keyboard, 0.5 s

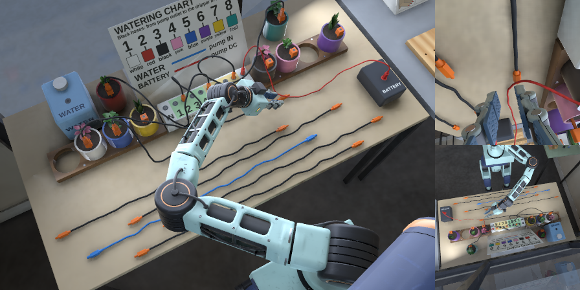R 179 1128 651, 61 71 36, -52 0 86, 24. Base. Camera 1200, -1 92 40, 100 1 0

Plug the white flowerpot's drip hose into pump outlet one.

> a19 f39 w14 e4
